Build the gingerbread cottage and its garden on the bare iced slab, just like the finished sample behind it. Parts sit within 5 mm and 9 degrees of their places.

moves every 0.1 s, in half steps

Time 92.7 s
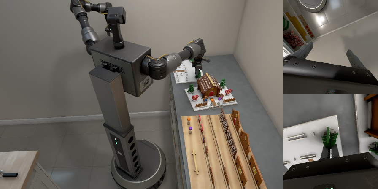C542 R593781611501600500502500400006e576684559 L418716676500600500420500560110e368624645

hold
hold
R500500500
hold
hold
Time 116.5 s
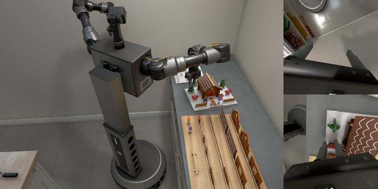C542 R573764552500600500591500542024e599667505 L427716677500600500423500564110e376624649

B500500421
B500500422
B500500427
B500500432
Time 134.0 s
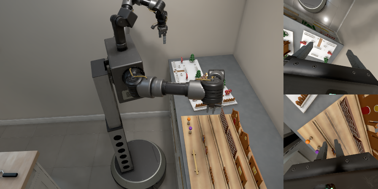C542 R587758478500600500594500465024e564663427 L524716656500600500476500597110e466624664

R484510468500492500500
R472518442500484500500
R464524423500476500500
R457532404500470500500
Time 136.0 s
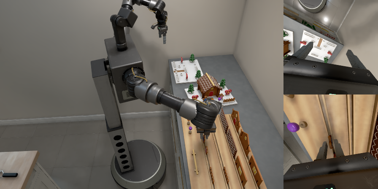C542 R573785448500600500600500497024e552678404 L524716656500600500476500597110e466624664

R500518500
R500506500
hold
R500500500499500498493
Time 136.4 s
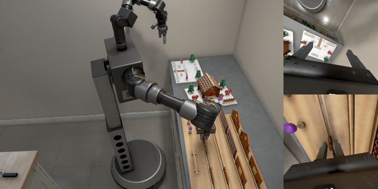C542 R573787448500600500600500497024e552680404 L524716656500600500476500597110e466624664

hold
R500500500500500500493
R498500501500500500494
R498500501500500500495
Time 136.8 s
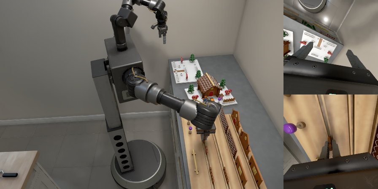C542 R573787448501600500600499497007e552680404 L524716656500600500476500597110e466624664

hold
R500500500500500500497
hold
hold
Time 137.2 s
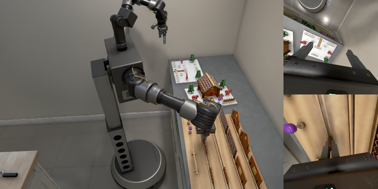C542 R573787448501600500600499497007e552680404 L524716656500600500476500597110e466624664

hold
R500486500
R500470500
R500448500
R500432500
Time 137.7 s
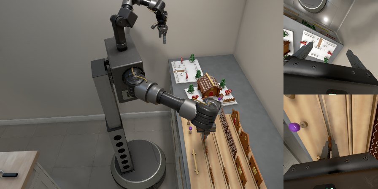C542 R573782448501600500600499497007e552677403 L524716656500600500476500597110e466624664

R500416500
R500408500
R500408500e486444485
R499418498
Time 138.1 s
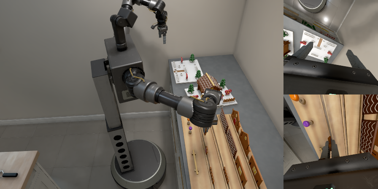C542 R573764448501600500600499497007e549667399 L524716656500600500476500597110e466624664

R500438500
R500458500
R500478500
hold
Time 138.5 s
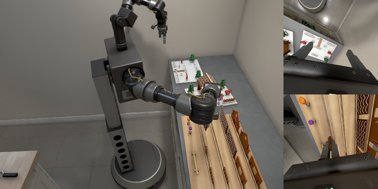C542 R573755448501600500600499497007e547662398 L524716656500600500476500597110e466624664

hold
hold
hold
B500500502
B500500508
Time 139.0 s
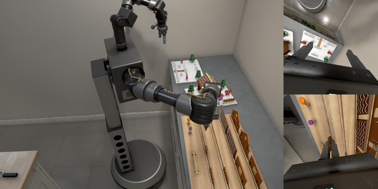C542 R573755448501600500600499497007e547662399 L523716656500600500476500597110e466623665

B500500518
B500500528
R500498504 L498502504 B500500538
L496502505 B500500546
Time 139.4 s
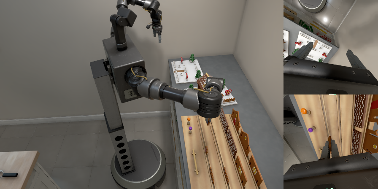C542 R579755460501600500600499506007e556662407 L511716663500600500468500595110e455624666

B500500554
R499500503 B500500560
L497498499 B500500567
B500500572
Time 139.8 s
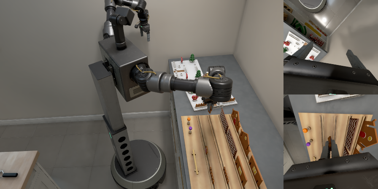C542 R588755486501600500597499524007e574662428 L483716673500600500451500587110e430624666

B500500578
B500500580
R498498501 B500500582
L497500499 B500500584
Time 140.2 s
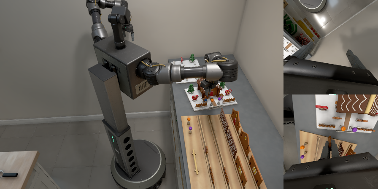C542 R591755522501600500589499546007e592662461 L446716678500600500432500573110e395624658

B500500582
B500500583
B500500580
B500500577
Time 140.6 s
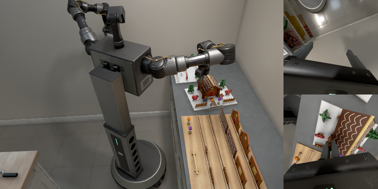C542 R587755556501600500575499566007e601662498 L408716673500600500416500555110e363624643

B500500571
B500500566
L502498499 B500500558
B500500551
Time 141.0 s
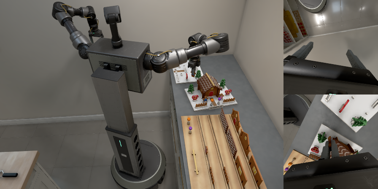C542 R577754582501600500561499579007e602662530 L380716664500600500408500538110e341624624

L504498500 B500500544
L503500501 B500500536
R501500497 B500500526
L503500501 B500500516
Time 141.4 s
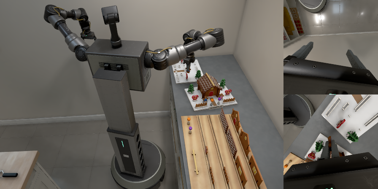C542 R570754595501600500553499585007e600662547 L366716658500600500404500529110e330624613

R504500495
hold
hold
hold
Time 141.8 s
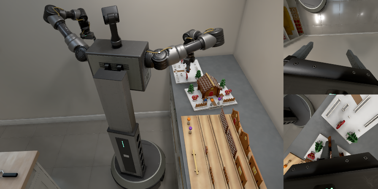C542 R571755595501600500553499585007e600662548 L366716657500600500404500528110e329624612

R498500501
hold
hold
hold
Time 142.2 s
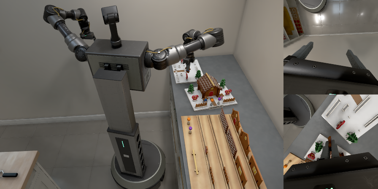C542 R570755595501600500553499585007e600662548 L366716657500600500404500528110e330624612

hold
R500504514500504500500
R496510534500510500500
R491518560500520500500
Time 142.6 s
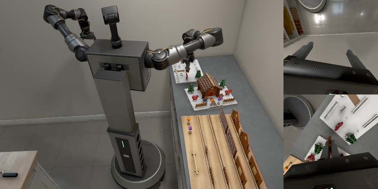C542 R570756599501600500557499582007e599662551 L366716657500600500404500528110e330624612

R490524580500530500500
R489528598500540500500
R488530606500548500500
R487532609500556500500
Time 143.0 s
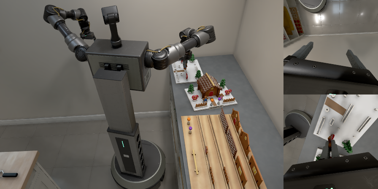C542 R568762618500600499578500563007e592666567 L366716657500600500404500528110e330624612

R488532610502560499500
R486532611502560499500
R487530609502558499500
R487530609502554499500
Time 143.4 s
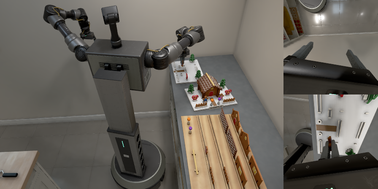C542 R565768640500600499596500527007e579673584 L366716657500600500404500528110e330624612

R489532607502550499500
R489538593502538499500
R492542572502526499500
R496542545502514499500
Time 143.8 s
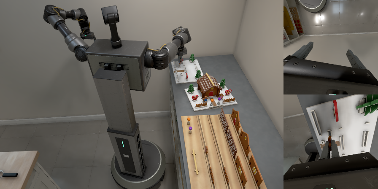C542 R563776657500600499600501503007e559682599 L366716657500600500404500528110e330624612

R500536522
R503522505
hold
hold
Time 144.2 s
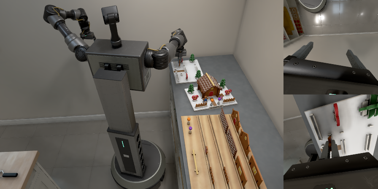C542 R563780659500600500600500502007e552687602 L366716657500600500404500528110e330624612

hold
hold
hold
R500500500
R500500500
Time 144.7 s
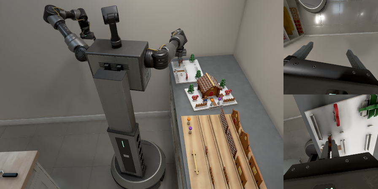C542 R563780659500600500600500502007e552687602 L366716657500600500404500528110e330624612

hold
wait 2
R498502501
R497506499
R499508498
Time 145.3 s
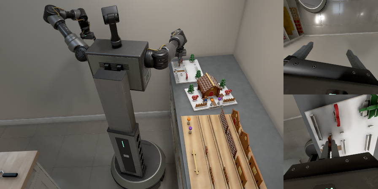C542 R562780659500600500600500502007e551688603 L366716657500600500404500528110e330624612

R499508498
R502510499
R500510500
R500510500
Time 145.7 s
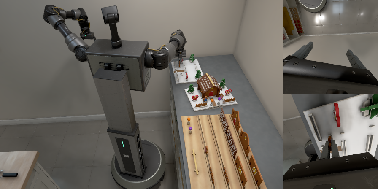C542 R563782659500600500600500502007e550689603 L366716657500600500404500528110e330624612

R500510500
R499512498
R500514500
R501510502
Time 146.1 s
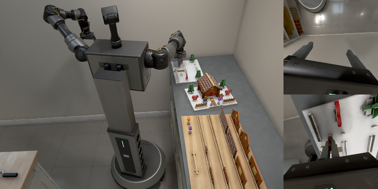C542 R562784659500600500600500502007e549691603 L366716657500600500404500528110e330624612

R500510500
R500508500
hold
hold
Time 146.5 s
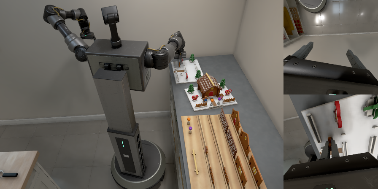C542 R562785659500600500600500502007e548692603 L366716657500600500404500528110e330624612

hold
R500504500500500500517
hold
hold
hold
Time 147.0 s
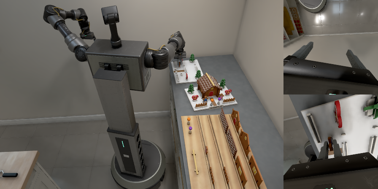C542 R562786659500600500600500502023e548692603 L366716657500600500404500528110e330624612

R500500500
hold
R499496498
R500482500
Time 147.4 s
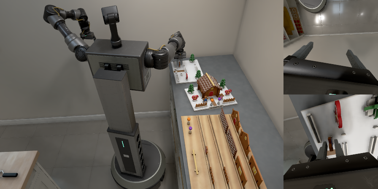C542 R562786659500600500600500502024e548692603 L366716657500600500404500528110e330624612

R502462499
R505436492500498500500
R507418478498494501500
R514412452498480501500
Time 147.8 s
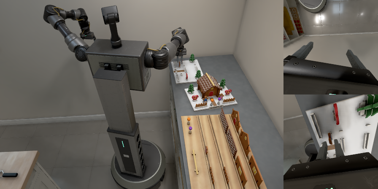C542 R563775657500600500600500504024e557683600 L366716657500600500404500528110e330624612

R521418426500466500500e608418432
R528422410501454502500
R529426405499448503500
R528430408498450501500
